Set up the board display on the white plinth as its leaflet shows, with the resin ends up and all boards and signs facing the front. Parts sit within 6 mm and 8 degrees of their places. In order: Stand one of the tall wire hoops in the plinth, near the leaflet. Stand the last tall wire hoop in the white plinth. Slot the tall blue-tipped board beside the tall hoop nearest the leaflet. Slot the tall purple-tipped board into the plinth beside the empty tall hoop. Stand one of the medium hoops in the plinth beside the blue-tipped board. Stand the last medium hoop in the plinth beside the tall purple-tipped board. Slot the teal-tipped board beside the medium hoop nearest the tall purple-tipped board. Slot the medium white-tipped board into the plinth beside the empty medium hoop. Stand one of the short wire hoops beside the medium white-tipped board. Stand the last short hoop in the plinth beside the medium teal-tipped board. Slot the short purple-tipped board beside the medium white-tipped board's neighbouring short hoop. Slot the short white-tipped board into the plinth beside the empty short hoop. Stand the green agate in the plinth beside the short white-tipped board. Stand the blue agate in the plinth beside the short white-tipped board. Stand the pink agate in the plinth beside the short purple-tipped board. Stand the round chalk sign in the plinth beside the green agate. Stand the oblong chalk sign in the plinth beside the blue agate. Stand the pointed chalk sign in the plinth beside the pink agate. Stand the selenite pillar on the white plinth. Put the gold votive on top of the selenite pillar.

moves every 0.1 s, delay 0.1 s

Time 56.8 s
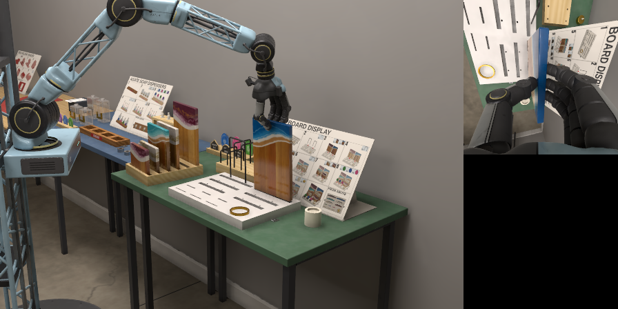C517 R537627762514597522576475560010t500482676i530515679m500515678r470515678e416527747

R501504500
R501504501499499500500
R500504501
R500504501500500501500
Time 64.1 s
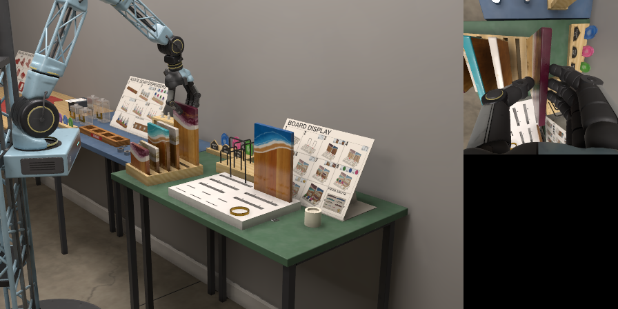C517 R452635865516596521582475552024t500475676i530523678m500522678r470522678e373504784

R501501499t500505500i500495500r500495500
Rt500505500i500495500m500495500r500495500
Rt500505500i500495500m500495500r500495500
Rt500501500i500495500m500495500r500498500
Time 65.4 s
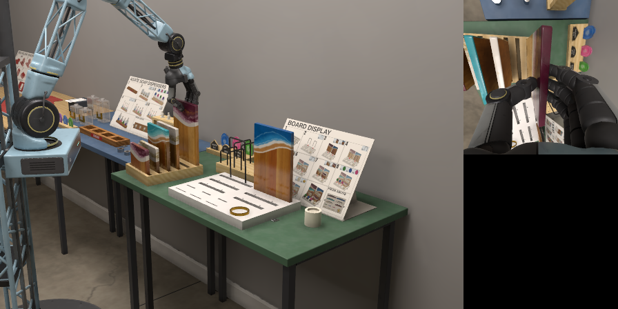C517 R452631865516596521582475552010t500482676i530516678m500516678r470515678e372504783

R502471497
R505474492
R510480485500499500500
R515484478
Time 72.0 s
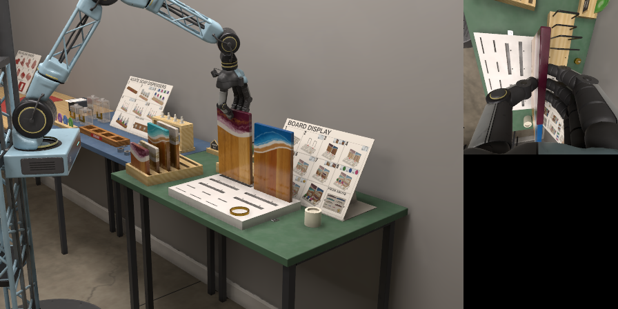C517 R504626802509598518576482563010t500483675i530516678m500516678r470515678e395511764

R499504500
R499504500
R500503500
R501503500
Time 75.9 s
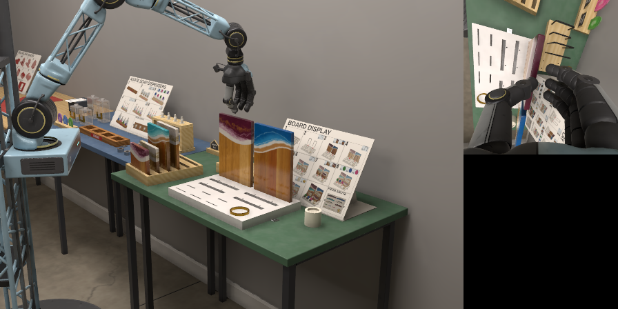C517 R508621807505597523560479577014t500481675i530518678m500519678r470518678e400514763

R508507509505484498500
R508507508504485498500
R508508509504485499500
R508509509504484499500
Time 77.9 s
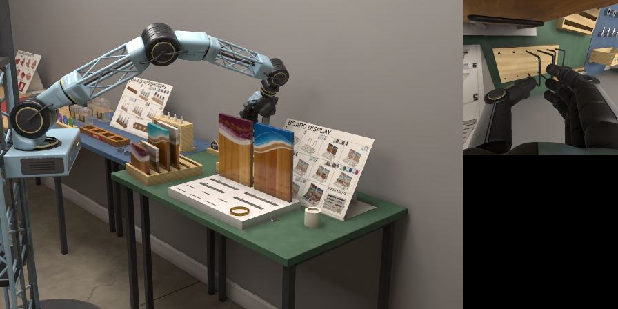C517 R524651830471588537446453570016t500479676i530519678m500519678r470518678e441560760

R498515507
R498509503
hold
R499501500
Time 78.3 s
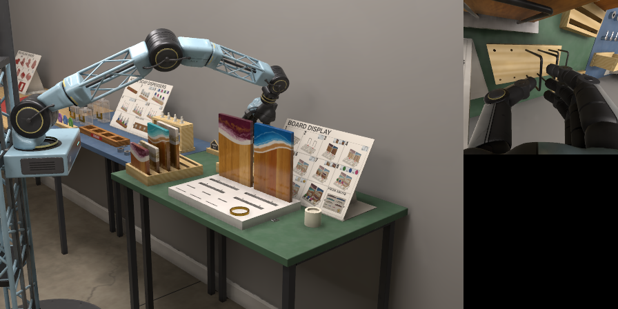C517 R523658833471588536443453567016t500479676i530519678m500519678r470518678e443563762

hold
R500500500
hold
R499503502
R497509504
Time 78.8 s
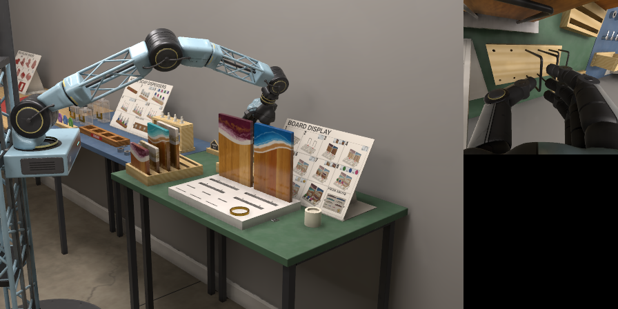C517 R523658833471588536443453567016t500479676i530519678m500519678r470518678e443563762

R495512506501500501500
R495512505
R497509503
R498507502
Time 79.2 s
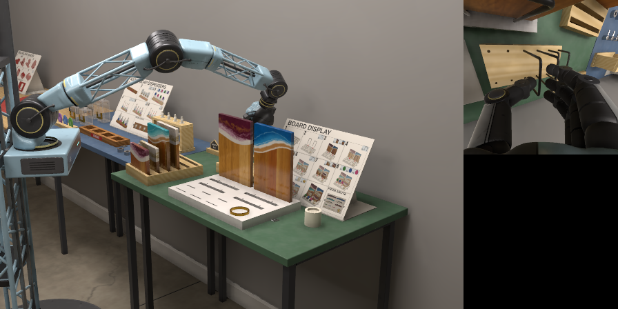C517 R521662836470588537443452567016t500479676i530519678m500519678r470518678e444565762

R499504502
hold
hold
Ri500499500r500499500
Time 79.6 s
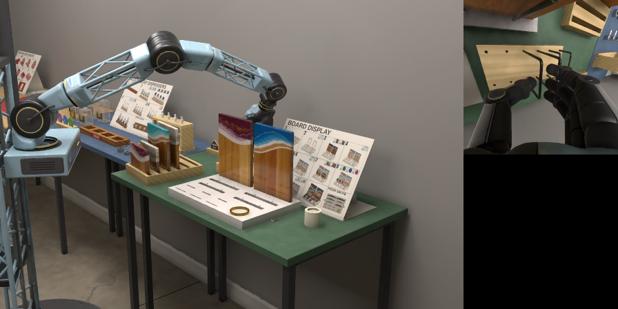C517 R521664836470588537443452567016t500479676i530519678m500519678r470518678e444565762

R499500500t500504500i500495500m500496500r500496500
Rt500505500i500494500m500495500r500494500
Rt500505500i500494500m500495500r500494500
R500500500t500505500i500494500m500495500r500494500
Rt500505500i500494500m500495500r500494500
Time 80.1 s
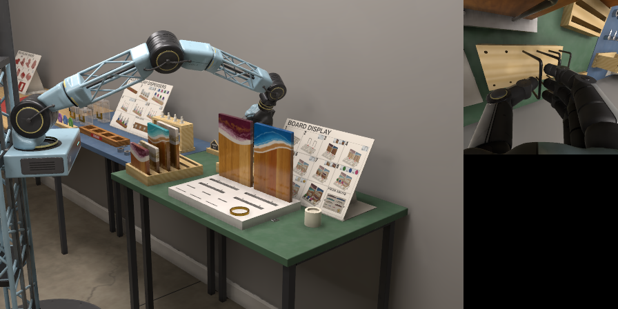C517 R521664836470588537443452567008t500483676i530513679m500515678r470513678e444565762

Rt500501500i500498500m500495500r500498500
Rt500501500i500498499m500499500r500498499
R500501500t500509496i500494497m500497498r500494497
Rt500517492i500490496m500493496r500491496
Rt500522489i500488495m500490495r500488495
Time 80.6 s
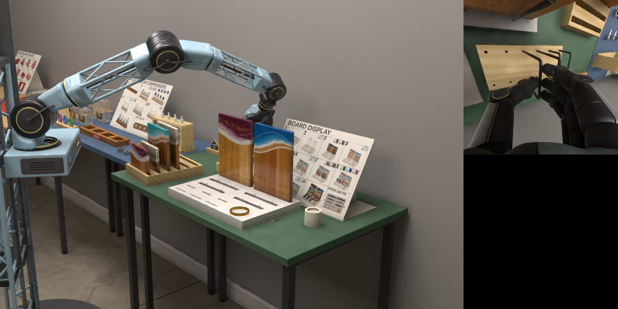C517 R521664836470588537443452567003t500485676i530510679m500511678r470510678e444565762

Ri500488495
hold
R500495500
R500486500
R500477500
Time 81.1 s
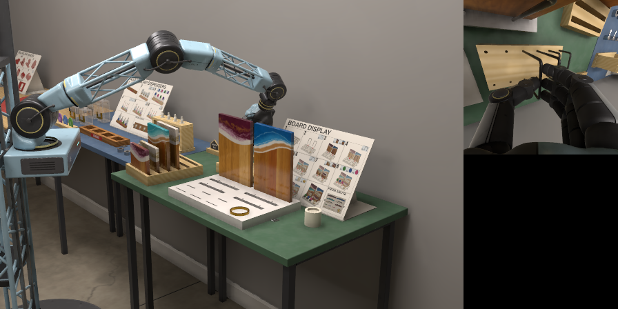C517 R521663836470588537443452567000t500487675i530510678m500510677r470510678e444565762

R500473500
R501470498500501500500
R501465495e491483500
R503460488500504500500
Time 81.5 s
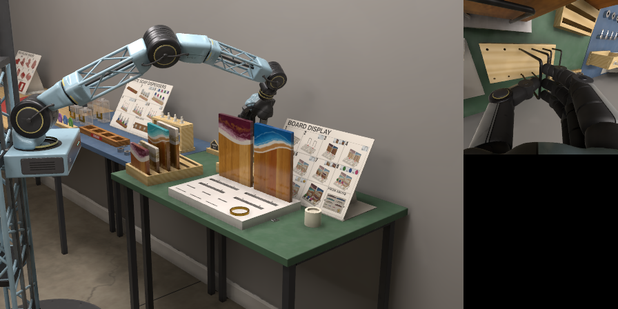C517 R521652836471588537444452568000t500487675i530510678m500510677r470510678e442560762

R505455480500509500500
R507454473500514500500
R508452470500516500500
R508453471500517500500
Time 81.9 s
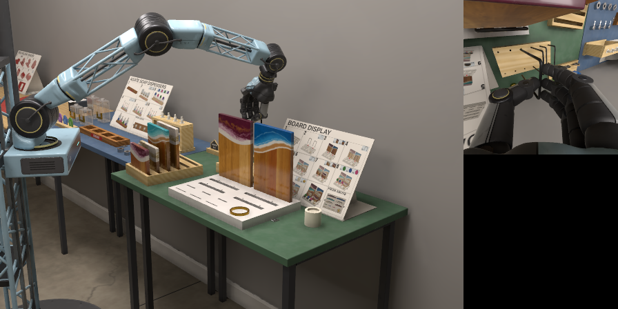C517 R523633827477588541454453575000t500487675i530510678m500510677r470510678e436550758

R507454471501518500500
R506456471501519501500
R506457472500519501500
R506460474500519500500
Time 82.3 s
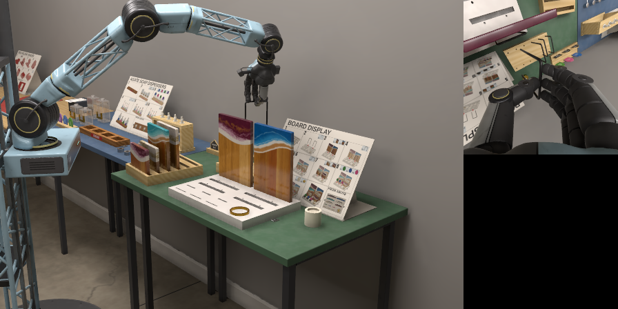C517 R526614815488588547476452584000t500487675i530510678m500510677r470510678e427537750

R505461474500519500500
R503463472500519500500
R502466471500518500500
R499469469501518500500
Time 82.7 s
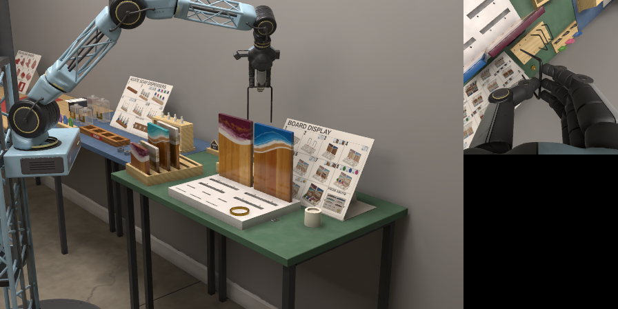C517 R529598804502588548500452588000t500487675i530510678m500510677r470510678e417527746

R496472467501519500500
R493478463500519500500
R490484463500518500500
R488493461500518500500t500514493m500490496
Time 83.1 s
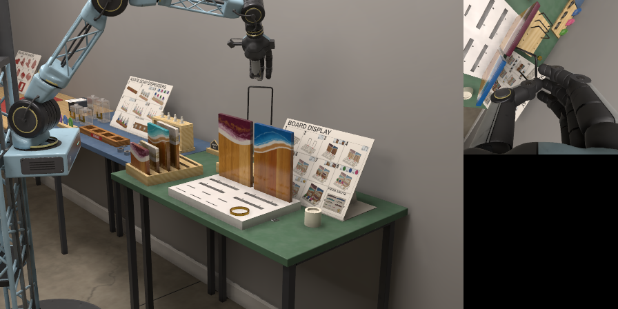C517 R527588789515587547524451584000t500493673i530501675m500511677r470501675e404517742

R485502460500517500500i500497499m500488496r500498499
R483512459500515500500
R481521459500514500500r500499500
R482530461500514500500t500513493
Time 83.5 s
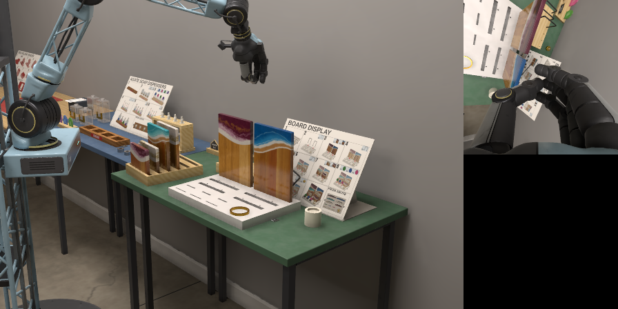C517 R521590773526587543543450575000t500494673i530497673m500512678r470498674e391509740

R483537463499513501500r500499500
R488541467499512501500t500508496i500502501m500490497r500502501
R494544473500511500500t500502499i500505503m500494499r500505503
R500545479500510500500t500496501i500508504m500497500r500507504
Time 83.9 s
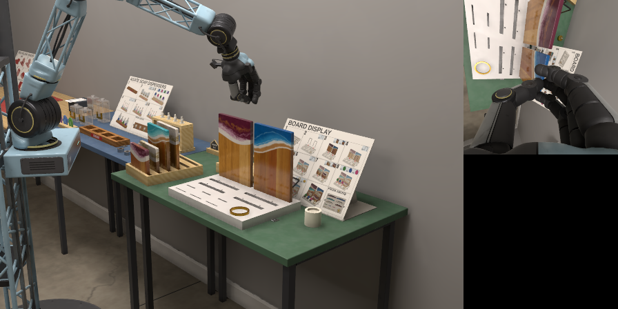C517 R515606758533587537556450566000t500494673i530498674m500512678r470499674e384506737

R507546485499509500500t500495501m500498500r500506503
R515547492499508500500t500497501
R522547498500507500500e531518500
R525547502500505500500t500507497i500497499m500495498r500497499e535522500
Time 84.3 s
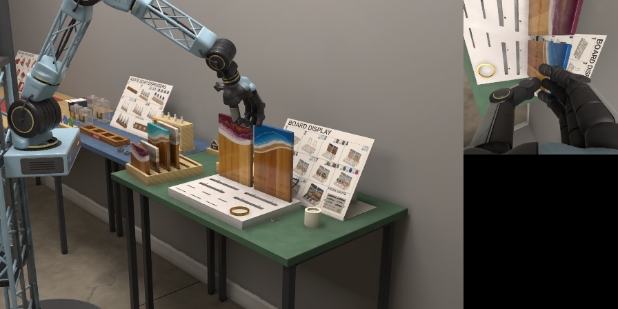C517 R519625752537587533564450558000t500489674i530505677m500511678r470505677e390509734

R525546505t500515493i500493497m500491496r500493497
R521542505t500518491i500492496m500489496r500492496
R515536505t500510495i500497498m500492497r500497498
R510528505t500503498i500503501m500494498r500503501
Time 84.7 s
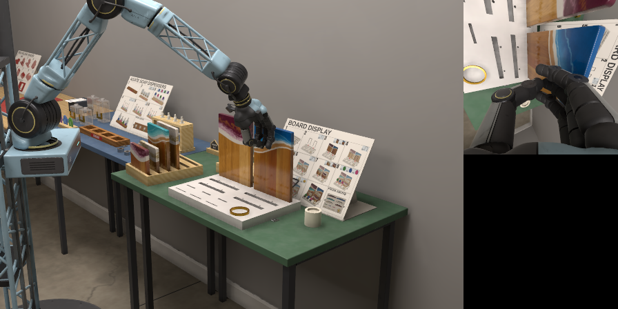C517 R529644753538587532567451556000t500494673i530498674m500511678r470498674e405519733

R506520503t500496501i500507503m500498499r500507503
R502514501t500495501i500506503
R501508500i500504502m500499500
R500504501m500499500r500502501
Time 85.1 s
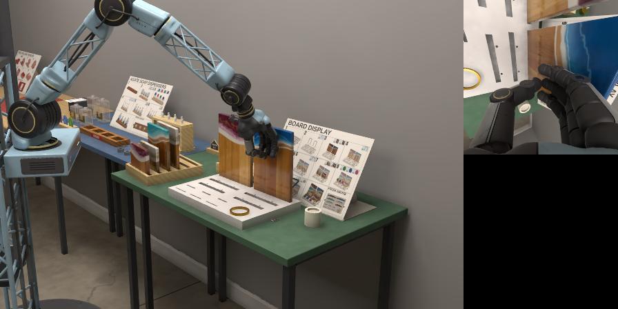C517 R531652754538587532566450556000t500490674i530504677m500511678r470504677e411524731

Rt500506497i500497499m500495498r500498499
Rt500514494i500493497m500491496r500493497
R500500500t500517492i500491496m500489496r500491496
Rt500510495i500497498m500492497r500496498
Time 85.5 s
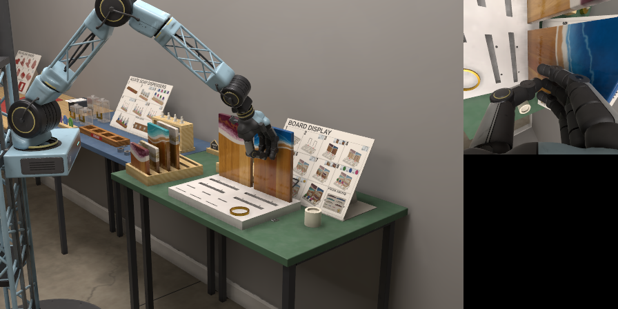C517 R531653754538587532566450556000t500493673i530500675m500510678r470501675e411525731

Rt500502499i500503501m500495498r500503501
R500500499t500498501i500506503m500497499r500506503
R500498493500499500500t500494501i500509503m500501499r500509503
R500497487501497500500t500487502i500515503m500508500r500515503
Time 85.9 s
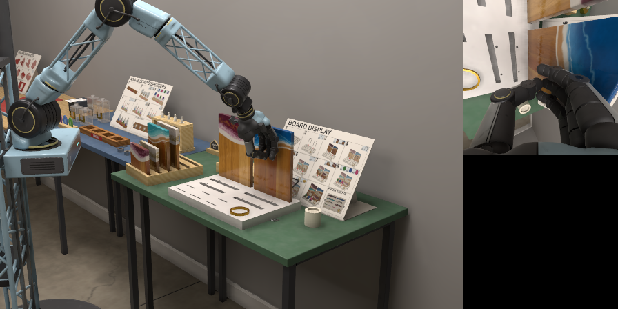C517 R531653754538587532566450556000t500492673i530502676m500511678r470502676e411525731

R500495482502493500500t500483502i500516501m500512500r500516501
R501496480503489500500i500514501r500514501
R502495480503486501500t500492501
R502496480504485501500m500502500
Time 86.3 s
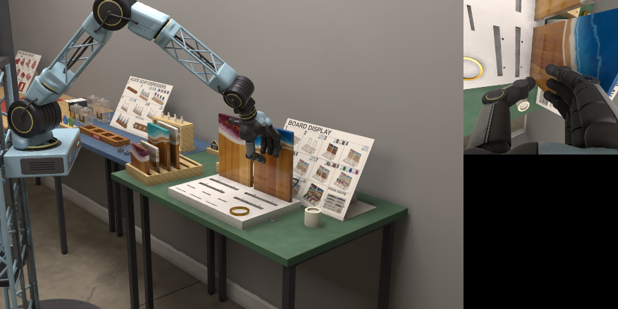C517 R531651747534586538559449562023t500476675i530519678m500522678r470519678e411527724

R502495479505484501500t500499500
R502495479505483501500m500499500
R502495479504483501500t500501500
R502496480504483501500
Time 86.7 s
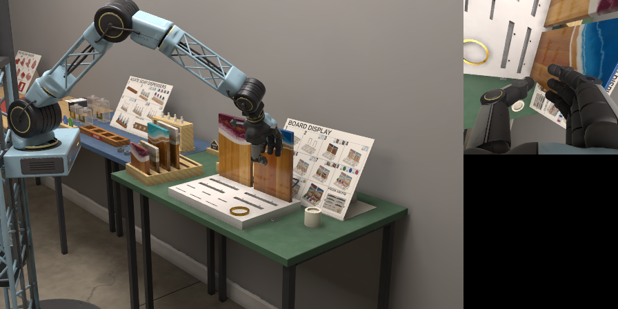C517 R531649738522584550544446572025t500475675i530521678m500523678r470522678e415534713

R502496479505484501500m500499500
R503496478505485501500
R502496479504486501500
R502496481503488501500
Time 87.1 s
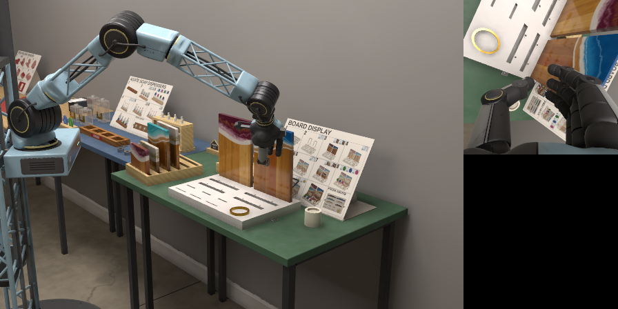C517 R532647729509581558527442577023t500476675i530521678m500522678r470522678e420544705

R501496483502493500500
R501496485
R500497491
hold
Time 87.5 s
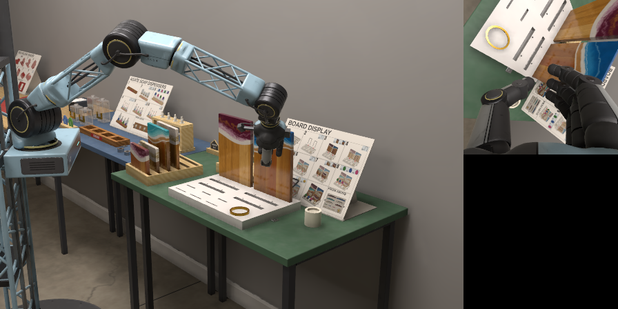C517 R532645722504580560520440578023t500476675i530521678m500522678r470522678e423551700

hold
hold
Ri500507500r500507500
Ri500511502r500511502
Ri500513503r500513503
